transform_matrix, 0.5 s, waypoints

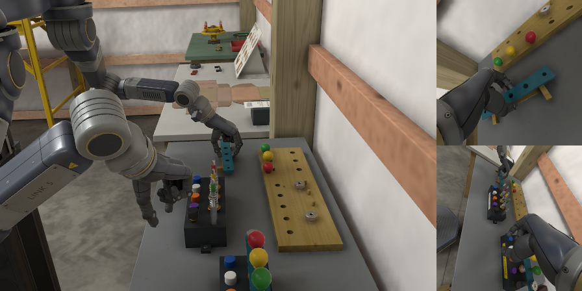R 365 -294 212, 0 0 -100, 46 89 0, 15, tips 15 25 124, 16 68 126, 6 43 74, -10 40 66, -22 39 60. L 478 298 24, 0 0 -100, -100 -4 0, 27, tips 15 -26 124, 24 -68 125, 6 -68 125, -10 -40 63, -21 -39 57. Base. Camera 481 -848 598, -2 90 -43, 100 1 -4
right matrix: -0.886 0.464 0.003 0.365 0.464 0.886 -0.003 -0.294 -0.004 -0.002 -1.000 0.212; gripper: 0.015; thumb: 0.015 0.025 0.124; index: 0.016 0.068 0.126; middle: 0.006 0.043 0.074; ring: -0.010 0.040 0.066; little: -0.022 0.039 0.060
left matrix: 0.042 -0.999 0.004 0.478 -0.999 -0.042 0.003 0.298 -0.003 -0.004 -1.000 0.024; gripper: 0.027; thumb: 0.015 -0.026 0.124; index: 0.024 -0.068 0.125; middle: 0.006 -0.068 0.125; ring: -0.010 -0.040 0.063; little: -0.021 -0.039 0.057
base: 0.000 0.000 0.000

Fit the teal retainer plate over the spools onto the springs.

right index: 0.015 0.068 0.125; little: -0.021 0.039 0.060
left matrix: 0.042 -0.999 0.004 0.478 -0.999 -0.042 0.003 0.298 -0.003 -0.005 -1.000 0.036; gripper: 0.012; thumb: 0.018 -0.052 0.116; index: 0.022 -0.056 0.122; middle: 0.006 -0.055 0.120; ring: -0.010 -0.040 0.058; little: -0.021 -0.039 0.054
